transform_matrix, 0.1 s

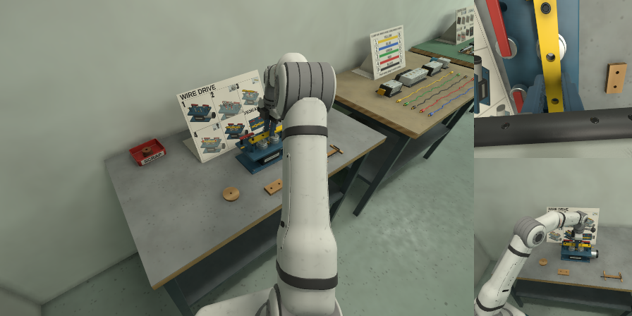R 683 -174 152, 0 0 -100, -94 -35 0, 21. Base. Camera 4 130 696, 70 -18 -69, -24 -97 0
matrix: 0.348 -0.937 0.004 0.683 -0.937 -0.348 -0.004 -0.174 0.005 -0.002 -1.000 0.152; gripper: 0.021
base: 0.000 0.000 0.000

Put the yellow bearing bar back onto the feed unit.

matrix: 0.347 -0.938 0.005 0.683 -0.938 -0.347 -0.004 -0.174 0.006 -0.004 -1.000 0.150; gripper: 0.000
